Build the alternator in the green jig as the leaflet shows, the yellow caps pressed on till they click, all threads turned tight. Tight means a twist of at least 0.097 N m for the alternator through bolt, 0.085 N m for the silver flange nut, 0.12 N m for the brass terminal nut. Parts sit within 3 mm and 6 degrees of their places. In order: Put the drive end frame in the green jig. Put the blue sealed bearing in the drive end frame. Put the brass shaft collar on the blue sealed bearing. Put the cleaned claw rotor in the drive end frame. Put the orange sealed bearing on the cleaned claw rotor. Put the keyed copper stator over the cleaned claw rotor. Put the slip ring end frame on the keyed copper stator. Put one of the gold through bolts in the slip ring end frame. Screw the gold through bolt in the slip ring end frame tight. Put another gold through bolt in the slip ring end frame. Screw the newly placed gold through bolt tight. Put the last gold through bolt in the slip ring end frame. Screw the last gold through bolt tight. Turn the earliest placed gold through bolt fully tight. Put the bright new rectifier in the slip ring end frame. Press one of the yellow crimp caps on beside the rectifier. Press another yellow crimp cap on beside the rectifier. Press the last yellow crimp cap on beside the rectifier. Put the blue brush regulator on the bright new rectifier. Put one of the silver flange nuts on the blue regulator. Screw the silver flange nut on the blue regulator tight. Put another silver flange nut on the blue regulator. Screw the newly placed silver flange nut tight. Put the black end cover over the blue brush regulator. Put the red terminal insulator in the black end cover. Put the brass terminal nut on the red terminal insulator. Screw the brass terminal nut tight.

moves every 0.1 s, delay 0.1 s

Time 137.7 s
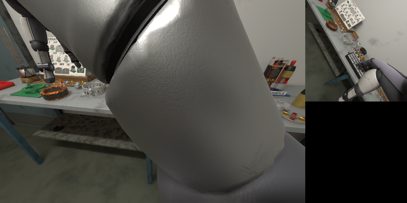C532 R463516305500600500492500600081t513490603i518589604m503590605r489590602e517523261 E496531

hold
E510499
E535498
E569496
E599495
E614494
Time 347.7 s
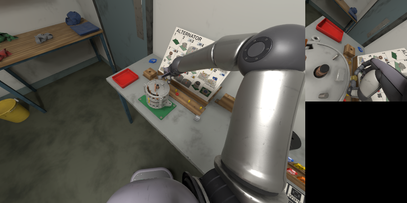C555 R525617371500600501478499598010t512522590i515551593m505538553r491536547e555529293 E494554

R502497497m500500505r500498505
R509490492m500500505r500499504
R520485484t501499500i500501500m500500505r500500503
R535486474
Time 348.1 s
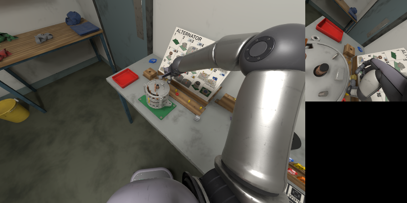C555 R525616370500600501479499598010t514524590i514556592m505537559r491533553e555528292 E494554

R547491466
R554496462t500499500r500500501
R556499461
R557499463
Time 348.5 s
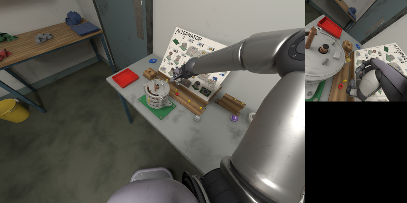C555 R539613361500600501479499598012t515522590i514556592m505537562r491534555e565523283 E494554

R558500466
R560499470
R559500475e564528457
R552500481e550526463
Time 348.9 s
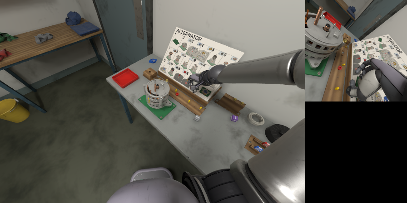C555 R558613351500600501479499598012t514522590i514556592m505537562r491534556e581524271 E494554

R543501485499499500500e523511477
R537501489e498493489
R537500491e486485497
R540499493e486486500
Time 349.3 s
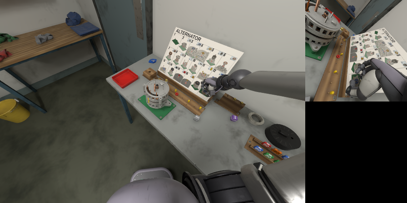C555 R573613345499600500478499598012t514522590i514556592m505537562r491534556e592529262 E494554

R543499493e490491500
R548501494e500500499
R554504496e511510498
R560509500
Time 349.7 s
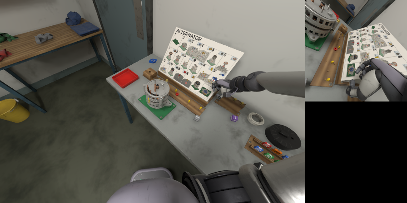C555 R588613343500600500478500598012t514522590i514556592m505537562r491534556e589525261 E494554

R563514505
R564519510
R562521514
R555522514500500499500
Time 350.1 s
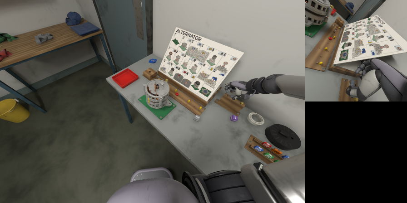C555 R608617344500600501478499597012t514522590i514556592m505537562r491534556e596534262 E494554

R545523512
R532519508
hold
hold
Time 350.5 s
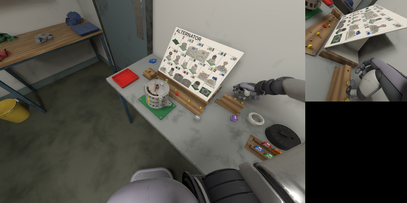C555 R624625348500600500478500597012t514522590i514556592m505537562r491534556e602547267 E494554

hold
hold
R499500499
hold
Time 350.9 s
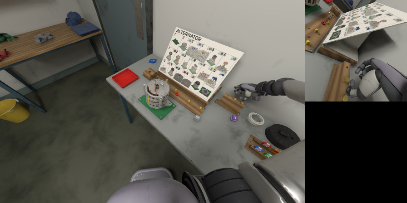C555 R626626349500600501478499597012t514522590i514556592m505537562r491534556e602548268 E494554

R500505500500499500500
R500514501500498500500
R500521501500497500500
R500522500500498500500
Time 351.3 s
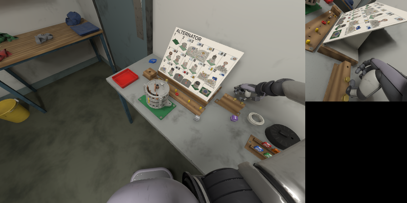C555 R626627349500600501477500597012t514522590i514556592m505537562r491534556e603550268 E494554

R500517500
hold
hold
hold
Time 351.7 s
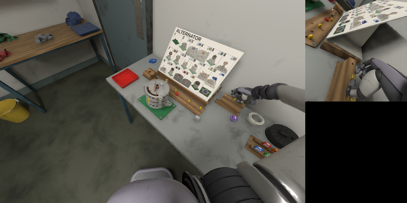C555 R626634349500600500475500597012t514522590i514556592m505537562r491534556e604554269 E494554

Rt500505500i501494500
hold
hold
Ri500494500
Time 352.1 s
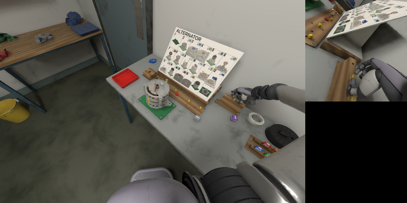C555 R626634349500600500475500597006t515526591i515552592m505537562r491534556e604554269 E494554

Ri500494500
Rt500497500i500499499
Rt500501499i500498498m500500499r500500499
Rt501505497i501496496m500500497r500500498
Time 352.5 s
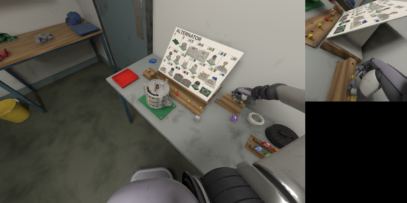C555 R626634349500600500475500597005t514525591i515549592m505537562r491534555e604554269 E494554

Rt501507497i501494497r500500497
Ri501495497m500500497
Rt500507497i501493497m500500497r500500498
Rr500500498
Rm500500497r500500498
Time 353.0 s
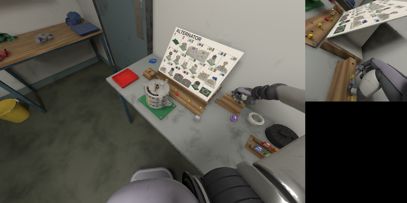C555 R626634349500600500475500597003t515526590i515548591m506537558r491534552e604554269 E494554

Rr500500498
hold
Rt501507497m500500498r500501498
hold
Re504506496
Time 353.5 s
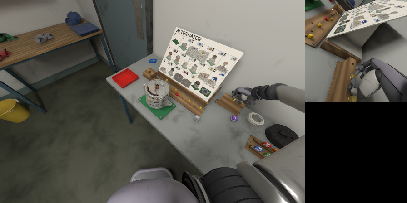C555 R626634349500600501475500597003t515527590i515548592m506537555r491534550e604554269 E494554

Rm500501498r500501498e506509492
Re509514488
Re510517487
Re510519486
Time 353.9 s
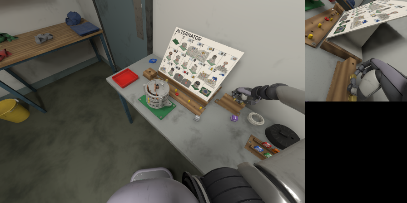C555 R626634349500600500475500597004t515527590i515548592m506538553r491535548e606556267 E494554

Re509519487
Re509522488
Re508523488
Re507523490
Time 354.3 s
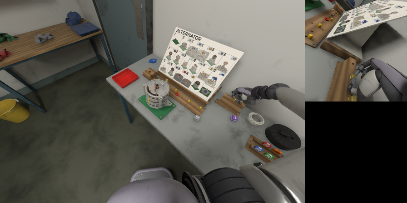C555 R626634349500600500475500597004t515527590i515548592m506538553r491535547e609562263 E494554

R499499499e506522492
Re504518492
Re504516494
Re503513496
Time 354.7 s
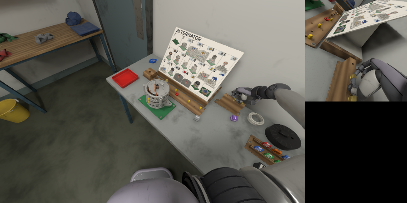C555 R626634349500600500475500597004t515527590i515548592m506538553r491535547e610569260 E494554

R499495499
R499485499
R499471499
R499454499
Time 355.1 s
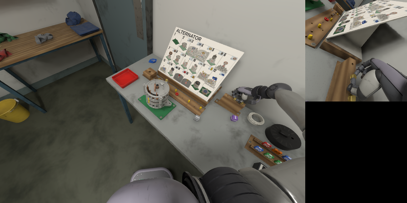C555 R626633349500600500475500597004t515527590i515548592m506538553r491535547e611573258 E494554

R499440499
R499431499
R498427499
R497426499e498483506
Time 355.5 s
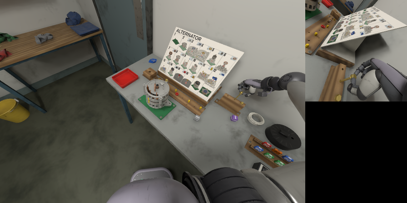C555 R626616349500600501475499597004t515527590i515548592m506538553r491535547e612573256 E494554

R490429500e497482508
R474440502
R455455504
R439474506500501500500
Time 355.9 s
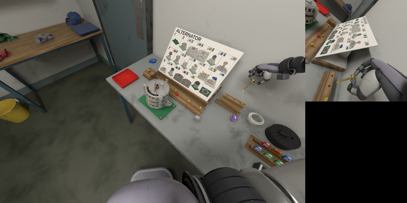C555 R624594349500600501475499597004t515527590i515548592m506538553r491535547e611568258 E494554

R430487507
R427496507500502500500
R426499508
R425499508
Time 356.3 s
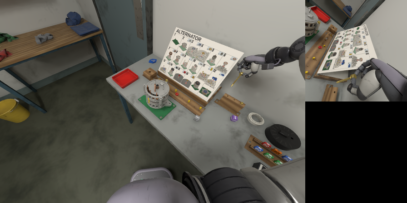C555 R603588351500600500476500597004t515527590i515548592m506538553r491535547e611566258 E494554

R425500508
R425500507500501500500
R425500507
R425500507
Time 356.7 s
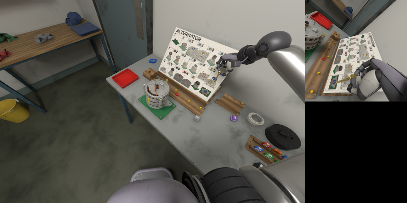C555 R580588354501600500477500597004t515527590i515548592m506538553r491535547e608560262 E494554

R425500507500501501500
R425500507
R425500507
R425500507
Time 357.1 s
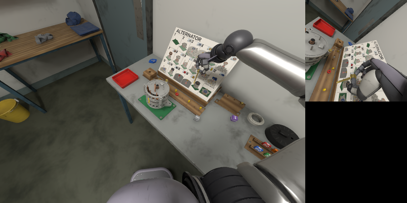C555 R556588356501600500479500598004t515527590i515548592m506538553r491535547e602550271 E494554

R425502507500501500500
R425504507
R426506507501501500500e451480533
R426508507e449485532
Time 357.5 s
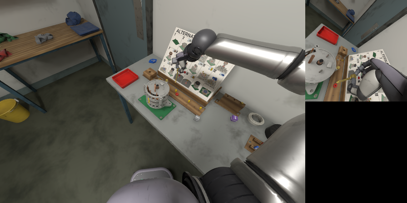C555 R532588358501600500480501598004t515527590i515548592m506538553r491535547e588539281 E494554

R427510507501501501500e447490531
R428510507e444492528
R433512506e445497525
R443513505500501500500e453501520
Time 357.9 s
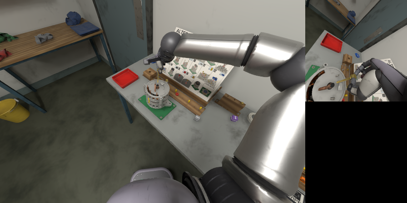C555 R509591361500600500481500598004t515527590i515548592m506538553r491535547e571534291 E494554

R458513503
R475509502
hold
hold
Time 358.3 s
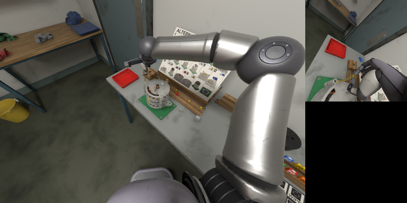C555 R494595362501600500482500598004t515527590i515548592m506538553r491535547e558535296 E494554

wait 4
R500499499
hold
hold
R500500499
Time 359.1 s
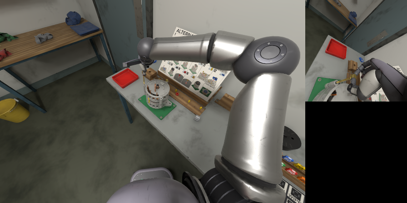C555 R493596363500600500482500598004t515527590i515548592m506538553r491535547e557535297 E494554

R500501500
R501503501
R501504501
R501505501
R500505500
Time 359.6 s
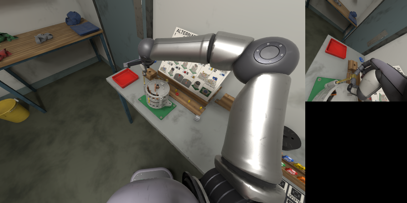C555 R493597363500600500482500598004t515527590i515548592m506538553r491535547e558535297 E494554

R499506500
R499506499
R499507499
R499507499
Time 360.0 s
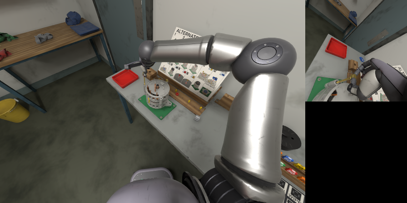C555 R493599363500600500482500598004t515527590i515548592m506538553r491535547e557536297 E494554

R499507499
R499507498
R499507498
R499507497
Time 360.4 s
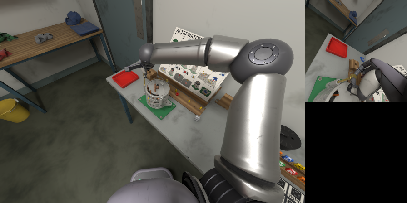C555 R493601363500600500482500598004t515527590i515548592m506538553r491535547e557536298 E494554

R499507498
R499507498
R499507498
R499507499
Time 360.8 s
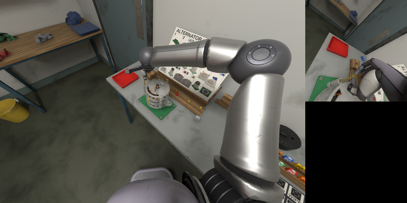C555 R493604363500600500482500598004t515527590i515548592m506538553r491535547e557537298 E494554

R499507499
R499507499
R499507499
R499507499
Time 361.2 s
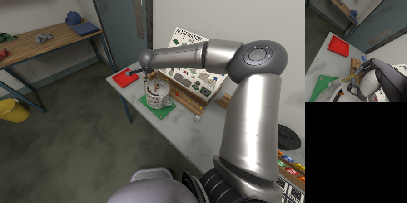C555 R493606363500600500482500598004t515527590i515548592m506538553r491535547e556538299 E494554

R499506499
R499506499
R499507499e502505503
R499507499
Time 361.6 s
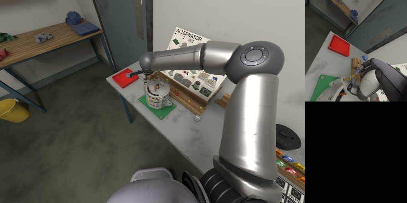C555 R493609363500600500482500598004t515527590i515548592m506538553r491535547e556538299 E494554

R499507499
R499507499t500507497i502492496r500501500
R499507498
R500507498
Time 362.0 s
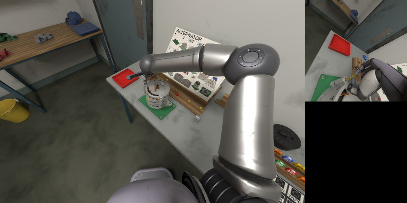C555 R493611363500600500482500598004t515527590i515548592m506538553r491536547e556540300 E494554

R500507499
R500507499
R499507499
R499507499
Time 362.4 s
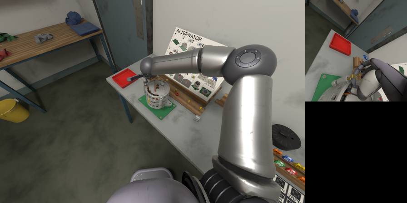C555 R493614363500600500482500598003t515527590i517548592m506538553r491536547e556541301 E494554

R499507499
R499507499
R499507499
R499507499
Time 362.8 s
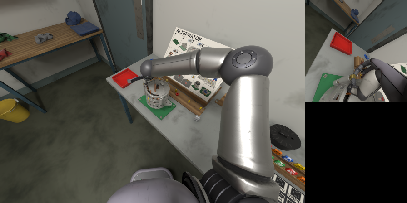C555 R493617363500600500482500598004t514526590i517547592m506538553r491536547e555542301 E494554

R499499500
hold
hold
hold
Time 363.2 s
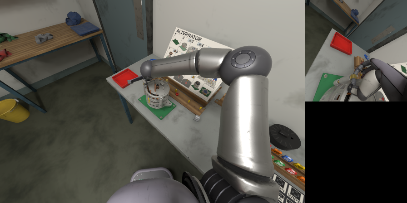C555 R493617363500600500482500598004t514526590i517547592m506538553r491536547e555542302 E494554

hold
hold
R500499499500518500500
R500499499500537500500
R500499499500553500500e459497502
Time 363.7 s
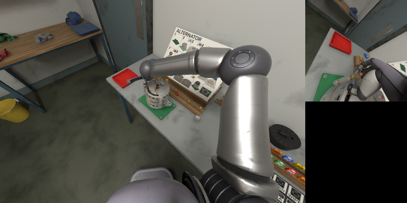C555 R493617363500600500490500599004t514526590i517547592m506538553r491536547e554541301 E494554

R500499499501558500500
R499500499501559500500
R499500499501560500500t503507497i500494496e453516505
R499500499500560500500
